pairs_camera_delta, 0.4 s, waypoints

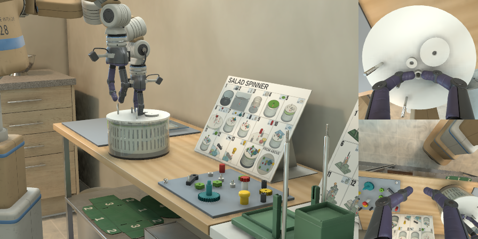R -180 -66 1532, 0 98 21, -54 -18 82, 22, tips 0 -19 146, 0 19 146. L -145 -15 1855, -1 98 22, 25 21 -94, 11, tips 0 14 130, 0 -14 131. Base. Camera 500, -1 -98 -21

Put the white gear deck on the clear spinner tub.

R: position x=+0 y=+0 z=+0 grip=+20 thumb thumb_x=+0 thumb_y=-10 thumb_z=+0 index index_x=+0 index_y=+10 index_z=+0 | L: position x=+0 y=+1 z=+1 grip=+1 thumb thumb_x=+0 thumb_y=+2 thumb_z=+0 index index_x=+0 index_y=-2 index_z=+0 | base forward=+0 left=+0 turn_left=+0.0
